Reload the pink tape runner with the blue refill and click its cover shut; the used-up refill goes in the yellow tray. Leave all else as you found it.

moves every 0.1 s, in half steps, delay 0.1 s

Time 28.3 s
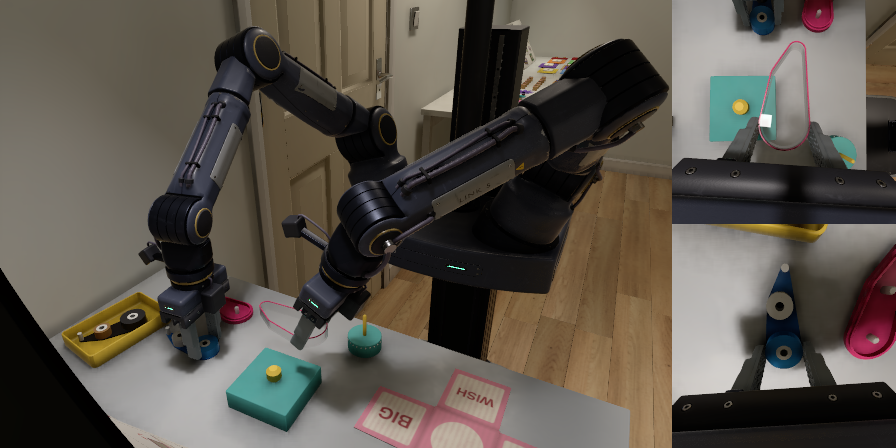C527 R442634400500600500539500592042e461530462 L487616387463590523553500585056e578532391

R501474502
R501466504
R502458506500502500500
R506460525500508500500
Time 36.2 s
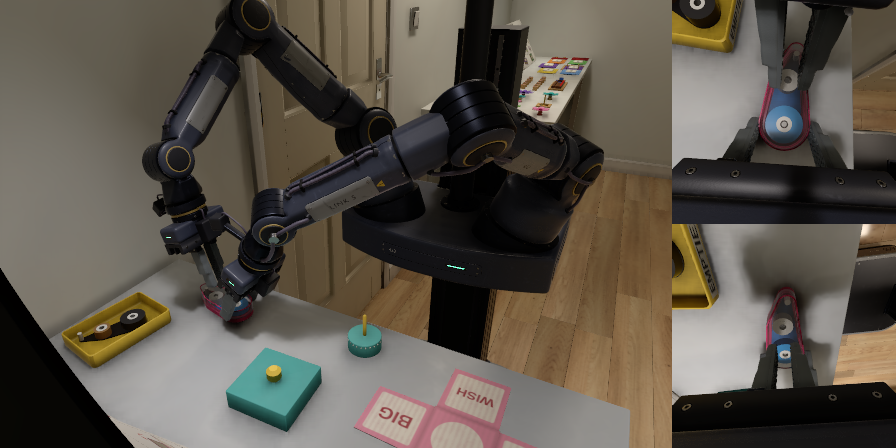C527 R441623430526595484552500585014e455518494 L451632424461589524553500585056e544545405

L502504499
L502510499
L503508501
hold
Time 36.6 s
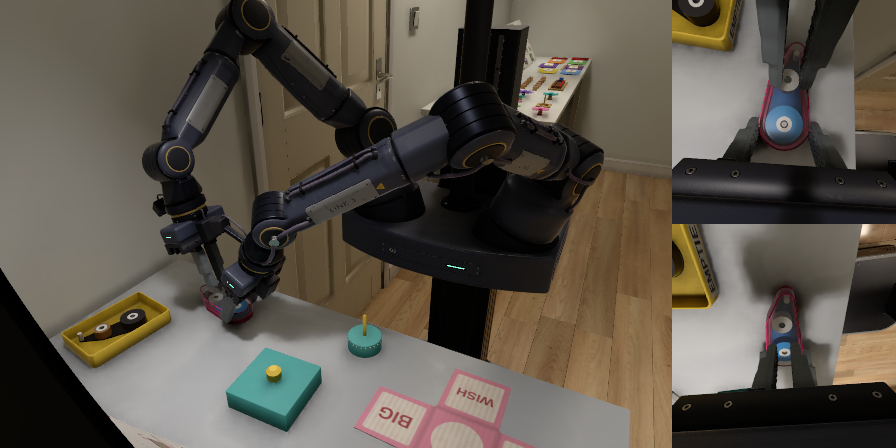C527 R441623430526595484552500585014e455518493 L451633424461589525553500585056e543545405

hold
R502498499500500500522 L503502501500500500520
hold
hold
hold
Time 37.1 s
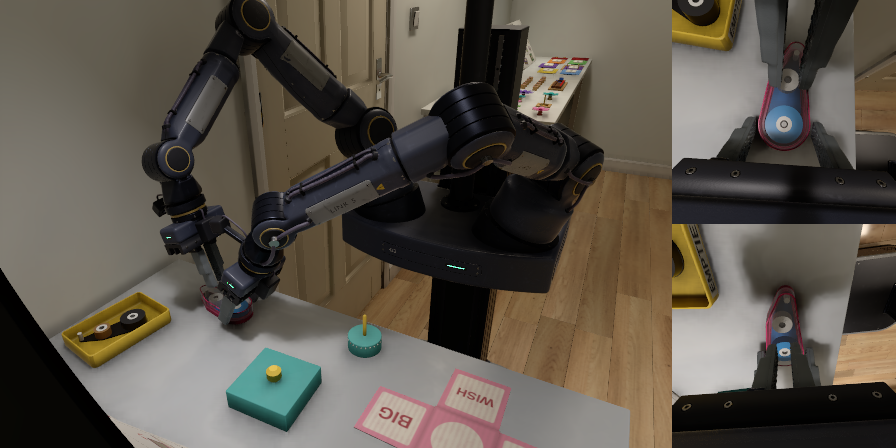C527 R441623430526595484552500585017e455518493 L451634424461589525553500585072e543545405

hold
hold
R501488502 L504484501
R499472503 L504460501
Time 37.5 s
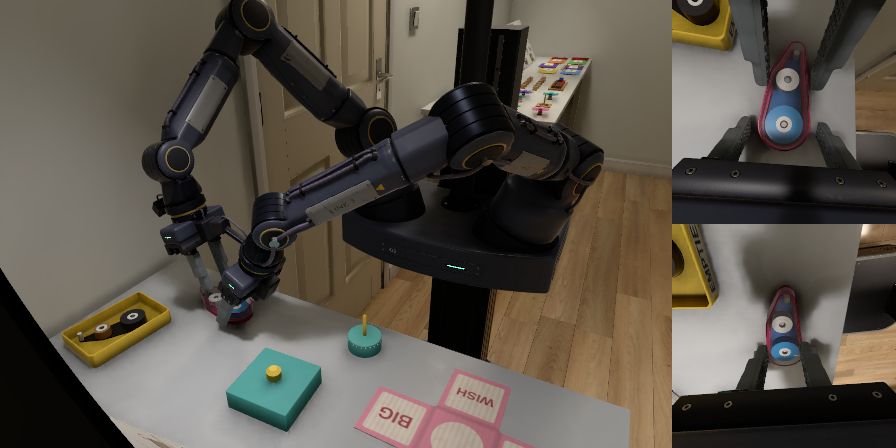C527 R441623430526595484552500585036e455518493 L451634424461589524553500585076e543545405

R497456505 L510434497
R496446506 L520418489
R494448506 L527420485
R495454504 L527432485
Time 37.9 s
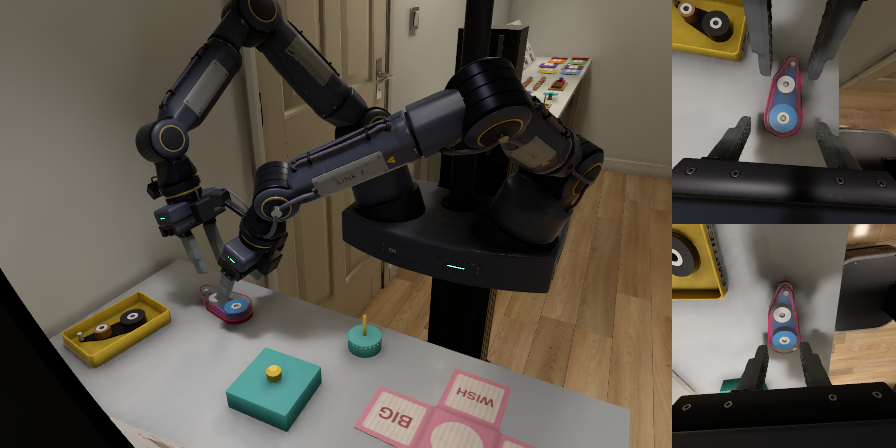C527 R440613430526595484552500585036e458515496 L453619422461589524553500585076e548538405

R497468503 L522452489
R499486503 L511478496
R501496502
hold
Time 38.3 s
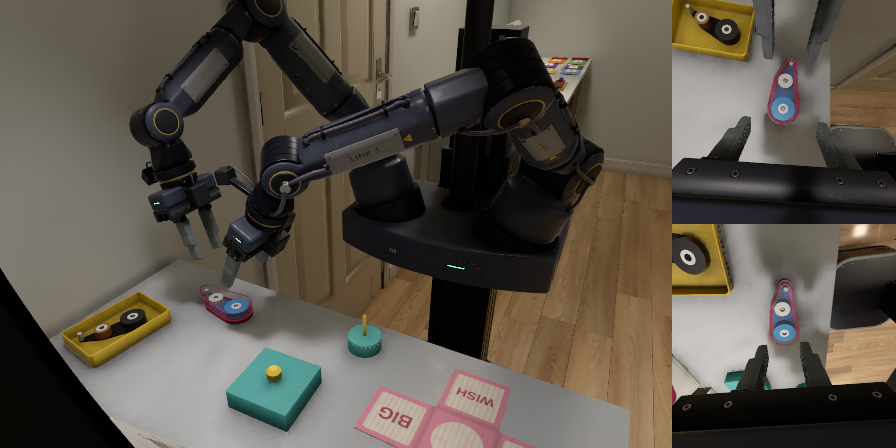C527 R439608431526595484552500585036e460513498 L457611420461589524553500585076e554532405

hold
hold
hold
hold
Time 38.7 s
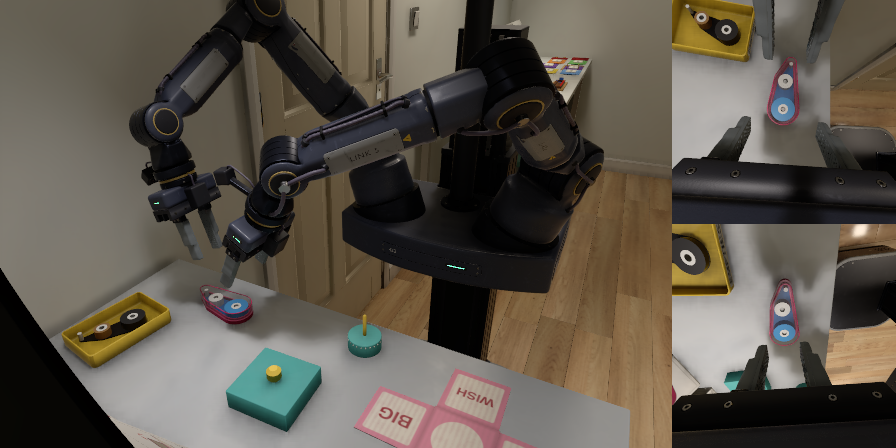C527 R439608431526595484552500585036e460513498 L457611420461589524553500585076e554532405

hold
hold
hold
hold
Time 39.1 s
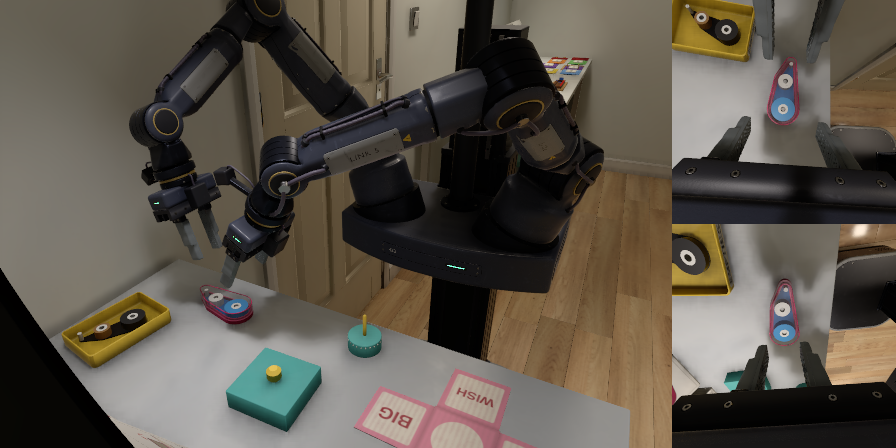C527 R439608431526595484552500585036e460513498 L457611420461589524553500585076e554532405

done
